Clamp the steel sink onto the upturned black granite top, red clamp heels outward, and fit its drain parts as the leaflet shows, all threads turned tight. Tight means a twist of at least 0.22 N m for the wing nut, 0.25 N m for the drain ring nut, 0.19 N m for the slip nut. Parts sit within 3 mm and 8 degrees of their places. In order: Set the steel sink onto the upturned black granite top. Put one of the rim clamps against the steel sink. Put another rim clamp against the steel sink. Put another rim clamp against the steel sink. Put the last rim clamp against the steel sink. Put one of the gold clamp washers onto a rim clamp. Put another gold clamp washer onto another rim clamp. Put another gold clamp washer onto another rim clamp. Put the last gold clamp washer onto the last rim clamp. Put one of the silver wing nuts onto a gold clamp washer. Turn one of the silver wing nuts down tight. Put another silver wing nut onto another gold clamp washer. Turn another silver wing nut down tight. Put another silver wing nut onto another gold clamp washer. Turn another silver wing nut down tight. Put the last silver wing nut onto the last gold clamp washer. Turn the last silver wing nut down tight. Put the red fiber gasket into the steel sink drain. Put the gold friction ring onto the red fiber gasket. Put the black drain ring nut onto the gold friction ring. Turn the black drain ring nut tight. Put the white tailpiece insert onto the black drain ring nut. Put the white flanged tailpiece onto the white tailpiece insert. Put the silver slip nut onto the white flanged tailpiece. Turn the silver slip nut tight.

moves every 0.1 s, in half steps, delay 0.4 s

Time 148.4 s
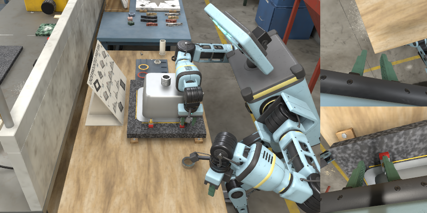C539 R541752526500598521400500497041e537690591 L553724413500600500550500587031e623695390

R514500527
R527500510e501492508
R534500501
R532500495
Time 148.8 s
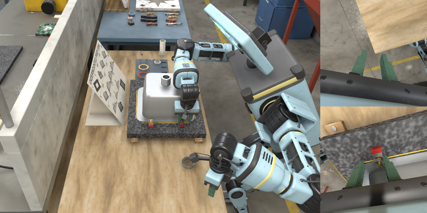C539 R538752530499598520400500497041e536690598 L553725413500600500550500587031e623695390

R523500484
R511500461
R503500446
R498500454
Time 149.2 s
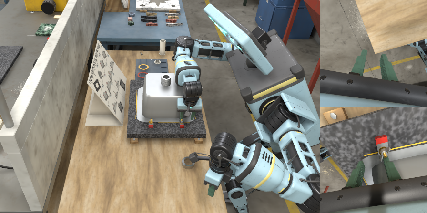C539 R542752536499598521400500497042e536689601 L552725413500600500550500587031e623695390

R486500477
R471500494
R464500499
R468500507
